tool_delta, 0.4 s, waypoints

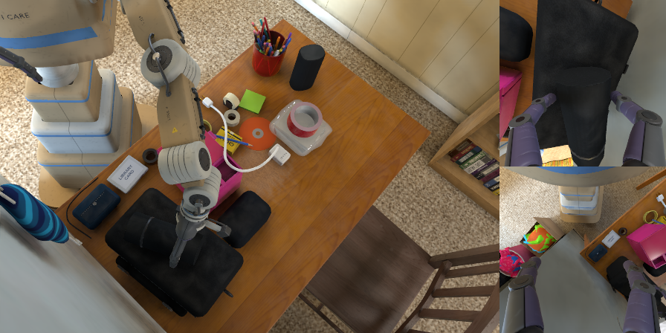R -435 755 491, 0 100 0, 100 0 5, 126, tips 0 -74 146, 0 74 147. L -62 981 209, -19 95 -27, -31 -31 -90, 85, tips 0 51 146, 0 -50 147. Camera 1189, 9 92 38, 100 -10 0

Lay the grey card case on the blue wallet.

R500500500500500500500 L497510423500500500508t500504500i500496500
